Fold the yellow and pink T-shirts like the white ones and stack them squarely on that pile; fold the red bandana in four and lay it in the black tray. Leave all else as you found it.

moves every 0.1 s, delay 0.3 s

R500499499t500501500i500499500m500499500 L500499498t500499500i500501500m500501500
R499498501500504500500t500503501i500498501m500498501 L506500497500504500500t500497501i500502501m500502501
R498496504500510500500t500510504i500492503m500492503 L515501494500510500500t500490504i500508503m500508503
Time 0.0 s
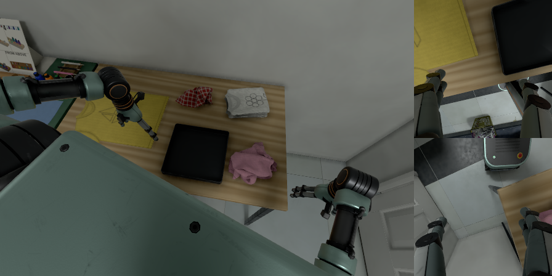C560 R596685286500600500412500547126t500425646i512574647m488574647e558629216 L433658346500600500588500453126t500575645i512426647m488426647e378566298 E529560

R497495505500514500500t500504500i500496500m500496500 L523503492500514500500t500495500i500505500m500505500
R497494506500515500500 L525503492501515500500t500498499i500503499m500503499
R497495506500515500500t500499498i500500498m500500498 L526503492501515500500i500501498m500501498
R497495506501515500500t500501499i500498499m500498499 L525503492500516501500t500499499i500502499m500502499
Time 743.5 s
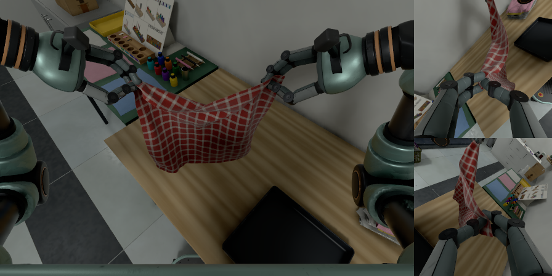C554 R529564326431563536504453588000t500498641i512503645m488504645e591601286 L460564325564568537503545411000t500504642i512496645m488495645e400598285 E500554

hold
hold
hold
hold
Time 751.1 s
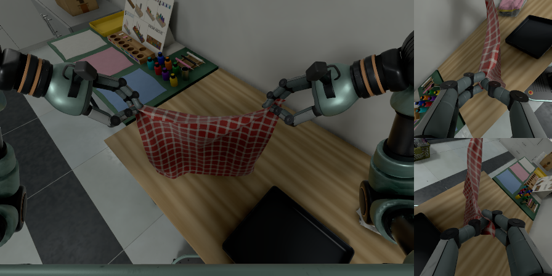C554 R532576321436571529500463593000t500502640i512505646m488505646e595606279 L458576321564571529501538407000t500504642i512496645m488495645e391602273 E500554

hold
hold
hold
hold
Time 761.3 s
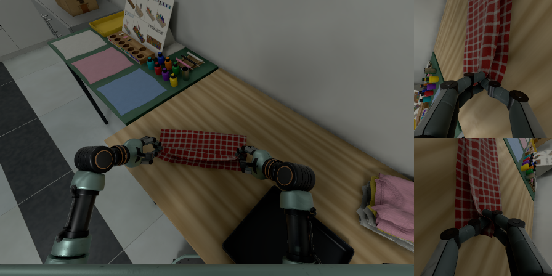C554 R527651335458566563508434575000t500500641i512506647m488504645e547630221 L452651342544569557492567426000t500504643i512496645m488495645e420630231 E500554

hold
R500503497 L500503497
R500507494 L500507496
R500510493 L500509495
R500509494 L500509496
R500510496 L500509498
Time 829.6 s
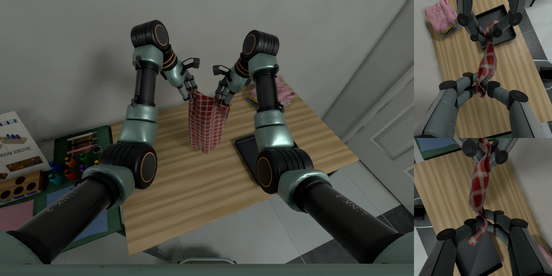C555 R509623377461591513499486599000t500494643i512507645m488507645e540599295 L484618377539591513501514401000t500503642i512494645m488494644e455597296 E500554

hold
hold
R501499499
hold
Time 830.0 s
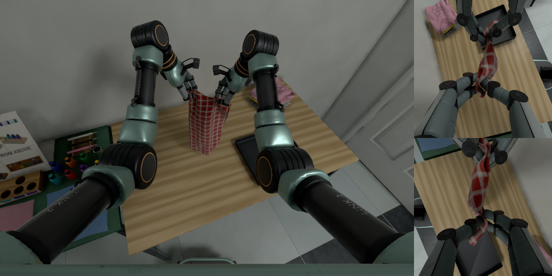C554 R508623377461591513499486599000t500494644i512508645m488507645e540599295 L484618377539591513501514401000t500503642i512494645m488494644e455597296 E500554

hold
hold
hold
hold
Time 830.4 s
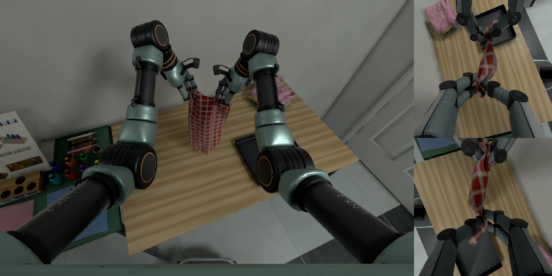C554 R509623377461591513499486599000t500494644i512508645m488507645e540599295 L484618377539591514501514401000t500503642i512494645m488494644e455597296 E500554

hold
hold
hold
hold
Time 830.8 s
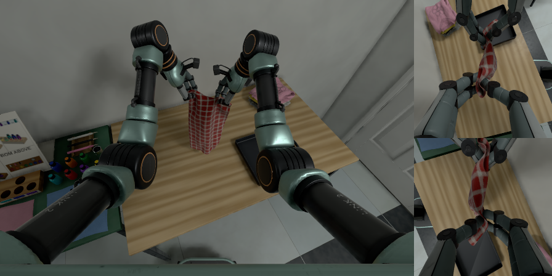C554 R509624377461591513499486599000t500494644i512508645m488507645e540599295 L484618377539591514501514401000t500503642i512494645m488494644e455597296 E500554

hold
hold
hold
hold
hold
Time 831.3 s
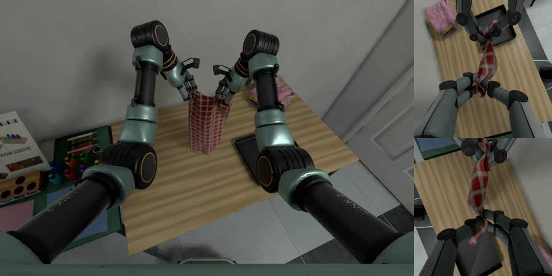C554 R509623377461591513499486599000t500494644i512508645m488507645e540599295 L484618377539591514501514401000t500503642i512494645m488494644e455597296 E500554

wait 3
L500498498
R500494498e500491502 L500494498e499492502
R500488498e500485502 L500488498e499486502
R500484498e500482502 L500485498e499483502
R500488498e501486502 L500488498e499486502
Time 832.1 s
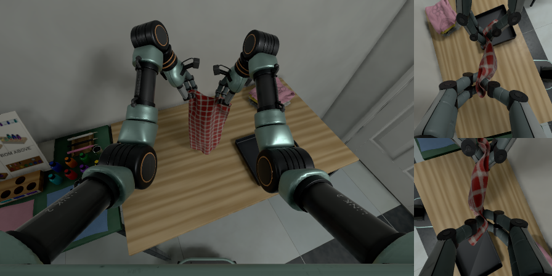C554 R509624377461591513499486599000t500494644i512508645m488507645e540599295 L484618377539591514501514401000t500503642i512494645m488494644e455597296 E500554

hold
hold
hold
hold
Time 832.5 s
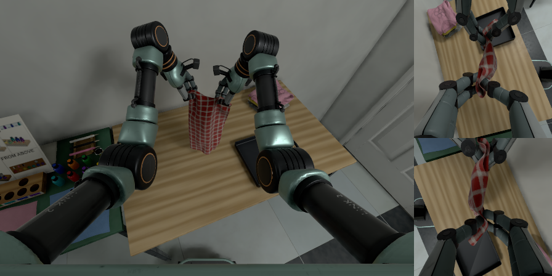C554 R509624377461591513499486599000t500494644i512508645m488507645e540599295 L484618377539591513501514401000t500503642i512494645m488494644e455597296 E500554

hold
hold
hold
hold
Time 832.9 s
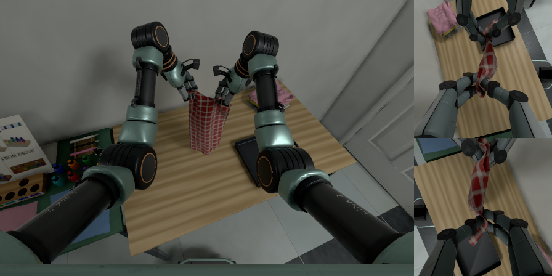C555 R509624377461591513499486599000t500494644i512508645m488507645e540599295 L484619377539591513501514401000t500503642i512494645m488494644e455597296 E500554

hold
B499497501
B498490504
B496482507
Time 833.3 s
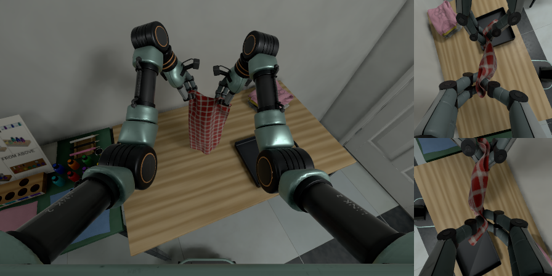C554 R509624377461591513499486599000t500494644i512508645m488507645e540599295 L484619377539591514501514401000t500503642i512494645m488494644e455597296 E500554

R503498497500500500500 B493474509
B491467512
B490460515
B489453518
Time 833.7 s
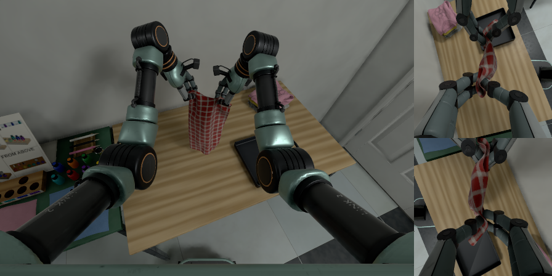C555 R509624377461591513499486599000t500494644i512508645m488507645e542599295 L485619377539591513501514401000t500503642i512494645m488494644e457597295 E500554

B487447520
B486443522
B485439523
B484434525
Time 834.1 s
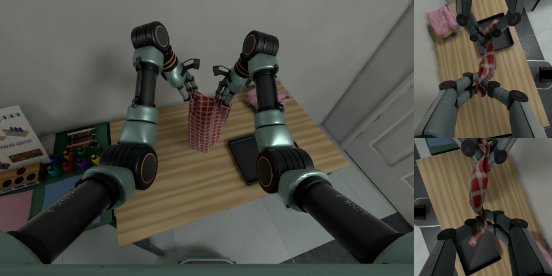C554 R509624377461591513499486599000t500494644i512508645m488507645e542599295 L485618377539591514501514401000t500503642i512494645m488494644e458597295 E500554

R503499498 B484432525
B484430526
B483427528
B483428527
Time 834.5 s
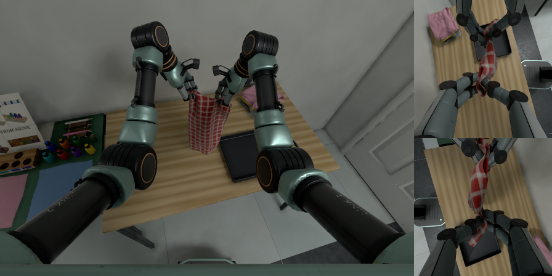C555 R509624377461591512499486599000t500494644i512507645m488507645e540599295 L485619377539591514501514401000t500503642i512494645m488494644e456597295 E500554

B483427527
B483428527
B484432526
B485436524
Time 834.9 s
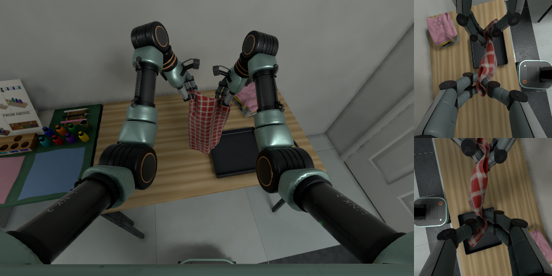C554 R509624377461591513499486599000t500494644i512508645m488507645e542599295 L484619377539591514501514401000t500503642i512494645m488494644e458597295 E500554

B485439523
B486444522
B487449520
B489454517
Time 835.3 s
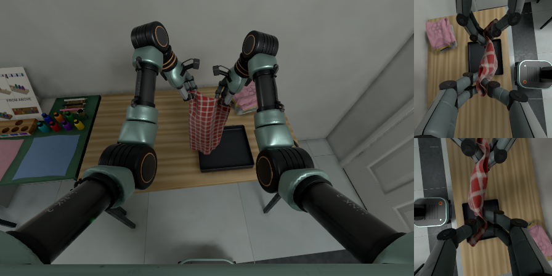C554 R508624377461591513499486599000t500494644i512507645m488507645e539599296 L484618377539591514501514401000t500503642i512494645m488494644e454597296 E500554

B490460514
B492467512
B494476510
B496484507
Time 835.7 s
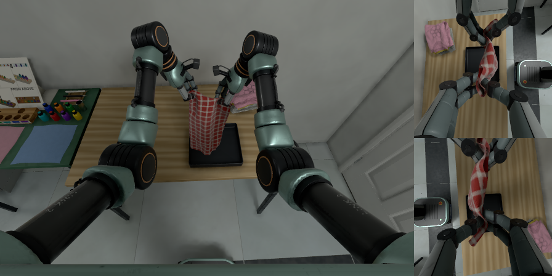C554 R508624377461591513499486599000t500494644i512507645m488507645e539599295 L484618377539591514501514401000t500503642i512494645m488494644e455597296 E500554

B498491503
hold
hold
hold
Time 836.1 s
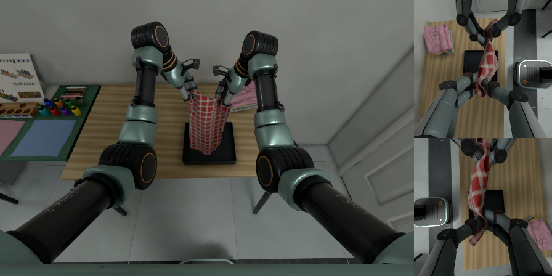C554 R508624377461591513499486599000t500494644i512507645m488507645e538599296 L484618377538591514501514401000t500503642i512494645m488494644e454597296 E500554

hold
hold
hold
hold
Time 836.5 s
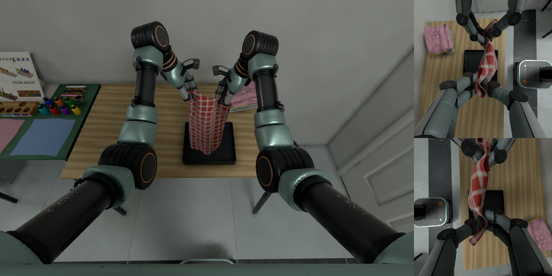C555 R509624377461591513499486599000t500494644i512507645m488507645e540599295 L484619377539591513501514401000t500503642i512494645m488494644e456597295 E500554

hold
hold
hold
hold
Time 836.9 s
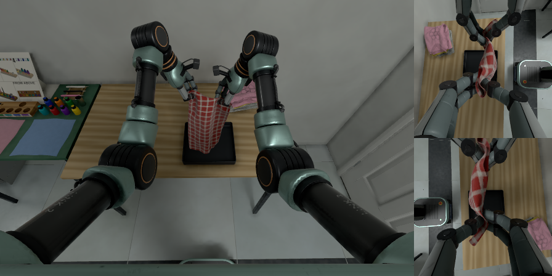C554 R509624377461591513499486599000t500494644i512507645m488507645e539599295 L484618377539591514501514401000t500503642i512494645m488494644e455597296 E500554

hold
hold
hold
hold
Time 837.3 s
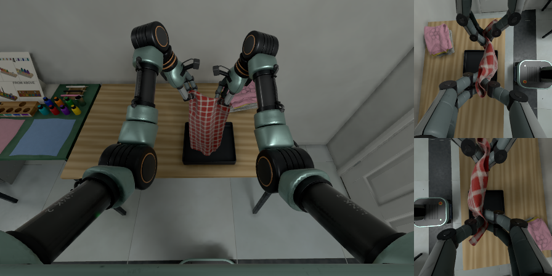C554 R509624377461591513499486599000t500494644i512507645m488507645e540599295 L484619377539591513501514401000t500503642i512494645m488494644e455597296 E500554

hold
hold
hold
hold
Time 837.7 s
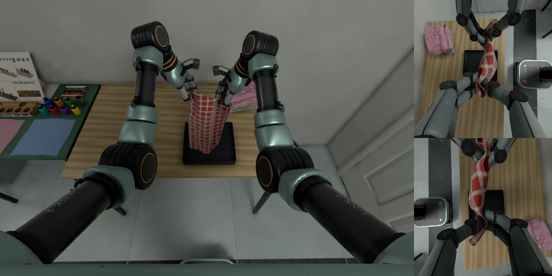C554 R509624377461591513499486599000t500494644i512507645m488507645e540599295 L484619377539591514501514401000t500503642i512494645m488494644e455597296 E500554

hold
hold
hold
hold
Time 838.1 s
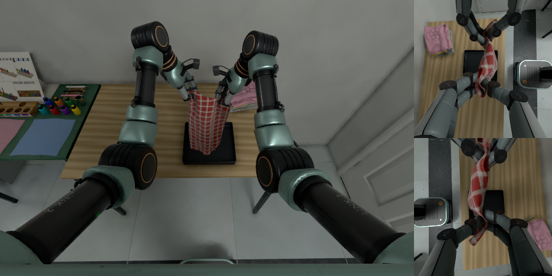C554 R509624377461591513499486599000t500494644i512507645m488507645e540599295 L484619377539591514501514401000t500503642i512494645m488494644e455597296 E500554

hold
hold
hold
B503500500
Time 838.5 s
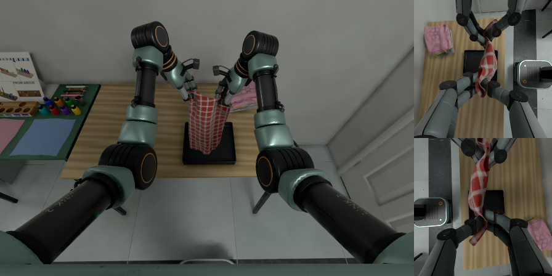C554 R509624377461591513499486599000t500494644i512507645m488507645e540599295 L484619377539591514501514401000t500503642i512494645m488494644e455597296 E500554

B512500501
B525500502
B536500503
B539500504
B534500504
B521500502
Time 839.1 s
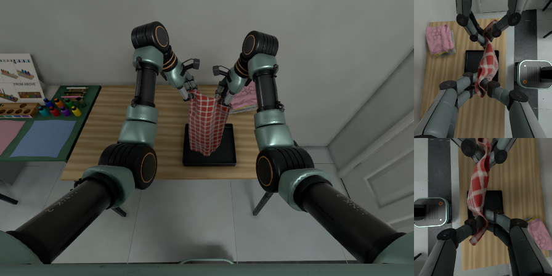C554 R509623378461591513499485599000t500494644i512507645m488507645e540599298 L484618378539591514501515401000t500503642i512494645m488494644e455597299 E500554

hold
hold
hold
hold
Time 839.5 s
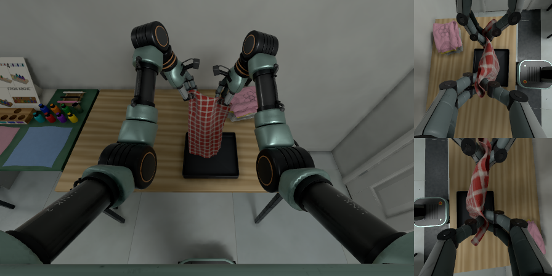C555 R509625376461591512499487599000t500494644i512508645m488507645e540598291 L484620375539591512501513401000t500503642i512494645m488494644e455597291 E500554

hold
hold
hold
hold
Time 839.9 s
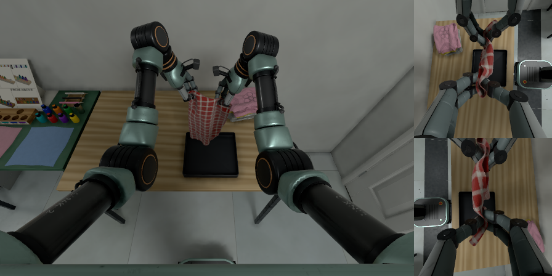C554 R509623377461591513499485599000t500494644i512507645m488507645e539600298 L484617377539591514501515401000t500503642i512494645m488494644e455598298 E500554

hold
hold
R500498497
hold
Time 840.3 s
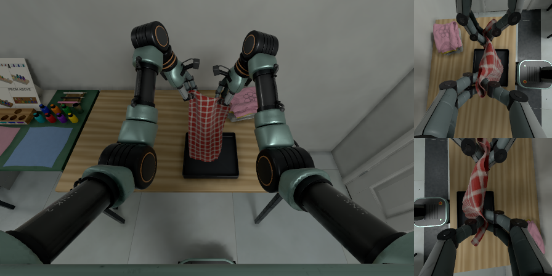C555 R509625377461591512499486599000t500494644i512507645m488507645e540599293 L484619376539591513501514401000t500503642i512494645m488494644e455597294 E500554

hold
hold
hold
hold
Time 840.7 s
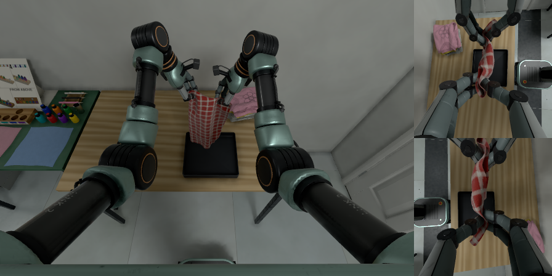C554 R509624377461591513499486599000t500494644i512507645m488507645e540599296 L484618377539591514501514401000t500503642i512494645m488494644e455597296 E500554

hold
hold
hold
hold
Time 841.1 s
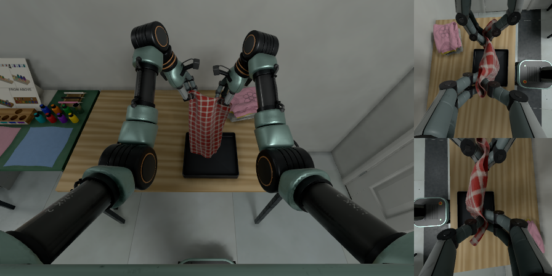C555 R509624377461591513499486599000t500494644i512507645m488507645e540599295 L484619377539591513501514401000t500503642i512494645m488494644e455597295 E500554

hold
hold
hold
hold
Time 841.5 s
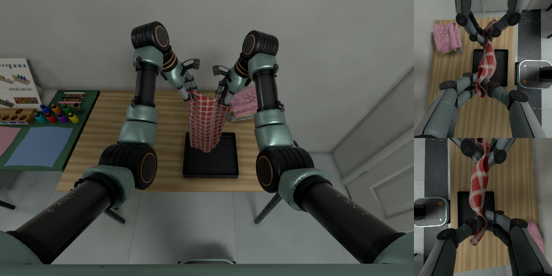C554 R509624377461591513499486599000t500494644i512507645m488507645e540599295 L484619377539591514501514401000t500503642i512494645m488494644e455597296 E500554

hold
R501499503 L500499504
R501499508501499500500 L501499509
R502499511 L501499511501501500500
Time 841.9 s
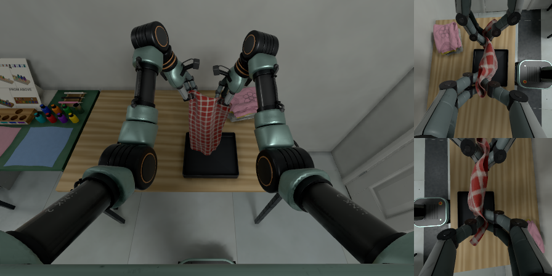C554 R509624377461591513499486599000t500494644i512507645m488507645e540599295 L484618377539591514501514401000t500503642i512494645m488494644e455597296 E500554

R502499511 L501499510
R502498511501500500500 L500499510
R501498510 L501498510501500500500
R501499509 L501498510
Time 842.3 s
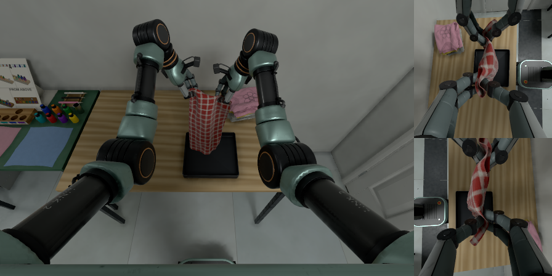C554 R509624380461591513498485599000t500494644i512507645m488507645e541596297 L485619380539591514500515401000t500503642i512494645m488494644e455594298 E500554

R501499510501500500500 L501498510
R501498511502500500500 L500499510501500500500
R501499511 L501499511
R501499510 L501498510501499500500
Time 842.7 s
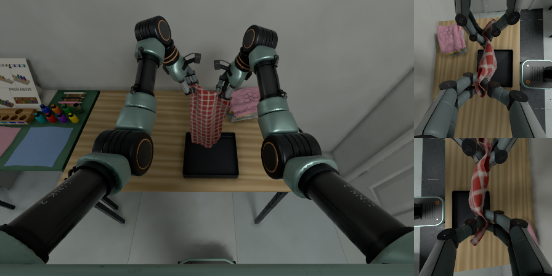C554 R510624385461591513498485599000t500494644i512507645m488507645e542592300 L485618385539591514500515401000t500503642i512494645m488494644e454590301 E500554

R502499509501501500500 L501498510501499500500
R502498509 L501499510502499500500
R501498509501501501500 L501498508
L501498504
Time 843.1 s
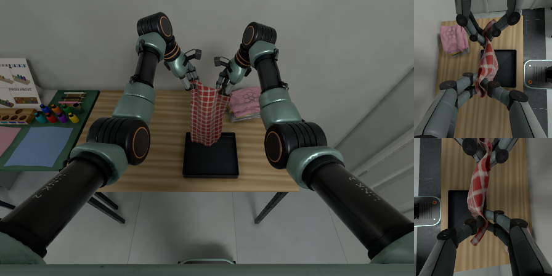C555 R510624390461591514498483599000t500494644i512507645m488507645e543586304 L485618390539591515500516401000t500503642i512494645m488494644e453584304 E500554

R501499500501500500500
hold
hold
hold
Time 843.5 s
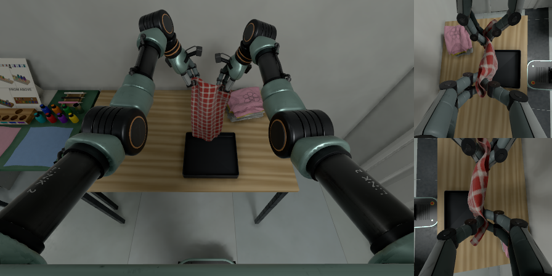C555 R510624395461591516499483598000t500494644i512507645m488507645e544581306 L486618394539591516501517402000t500503642i512494645m488494644e452578306 E500554

hold
R499498497
R499498496 L499499497
hold
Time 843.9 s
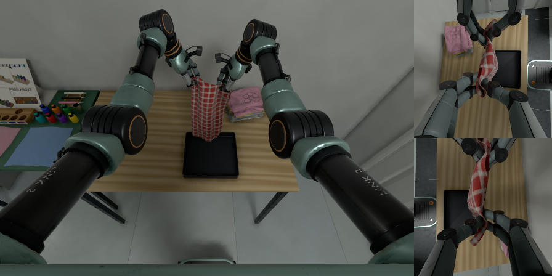C555 R510624395461591516499482598000t500494644i512507645m488507645e544581306 L486618394539591517501518402000t500503642i512494645m488494644e452578306 E500554

hold
hold
hold
hold
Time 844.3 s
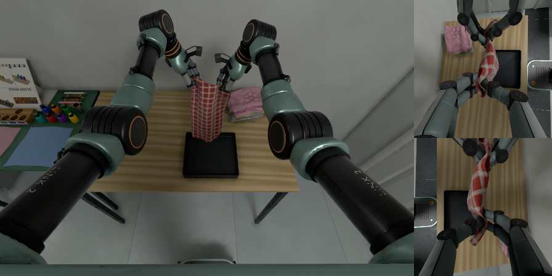C555 R510624394461591516499482598000t500494644i512507645m488507645e544582306 L486618394539591517501518402000t500503642i512494645m488494644e452579306 E500554

hold
hold
R500501498 L500501497
R500507498e501503502 L500507497e499504502
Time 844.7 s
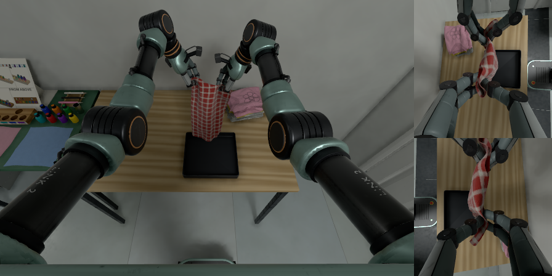C555 R510624394461591516499482598000t500494644i512507645m488507645e544582306 L486618394539591517501518402000t500503642i512494645m488494644e452579306 E500554

R500516497e501512502 L500516498e499513502
R501523497e501518502 L500523498e499518502
R501525499e501517502 L500524499e499518501
R500524498e501518502 L500524498e499519501
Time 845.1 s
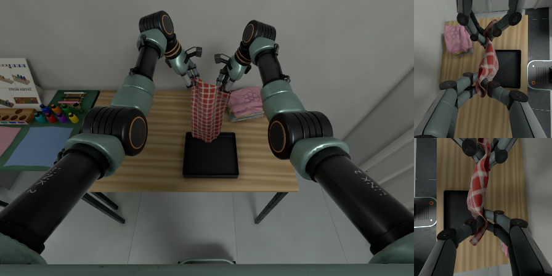C554 R510624395461591516499482598000t500494644i512507645m488507645e544582306 L486619394539591517501518402000t500503642i512494645m488494644e452579306 E500554

R500519497e500517502 L500519497e499518502
R500512497e500515502 L500512497e499515502
R500504497 L500504497
hold
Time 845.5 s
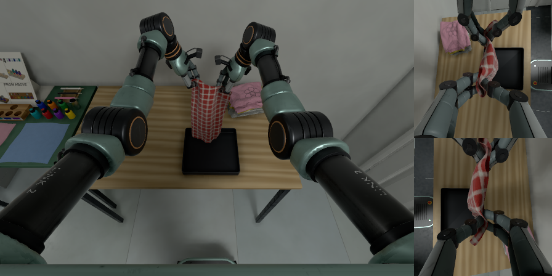C555 R510626395461591516499482598000t500494644i512507645m488507645e544583306 L486620394539591517501518402000t500503642i512494645m488494644e452580306 E500554

hold
hold
hold
hold
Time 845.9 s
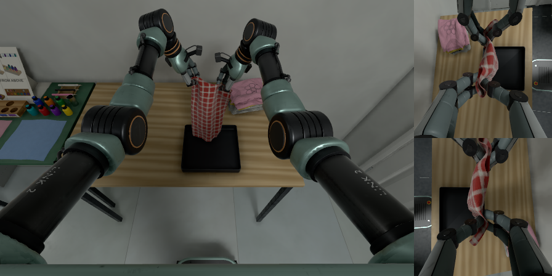C555 R510624394461591516499482598000t500494644i512507645m488507645e544581306 L486618394539591517501517402000t500503642i512494645m488494644e452578306 E500554

hold
hold
hold
hold
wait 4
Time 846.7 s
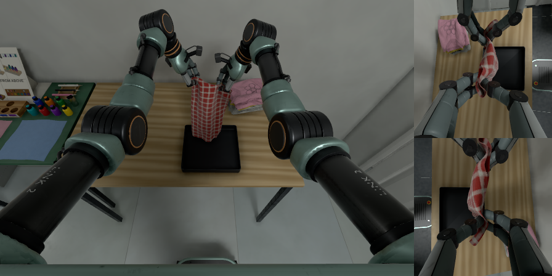C555 R510624394461591516499482598000t500494644i512507645m488507645e544582306 L486618394539591517501518402000t500503642i512494645m488494644e452579306 E500554

R500501496499500500500 L499501496
R500503495497500500500 L499503494499500500500
R500504494497500500500 L500504493498500499500
R501503493498500500500 L500503493497500499500
R501504492498500500500 L500504492497500500500
R500503492498500500500 L500503491497500501500
R500503491498500500500 L500503490497500500500
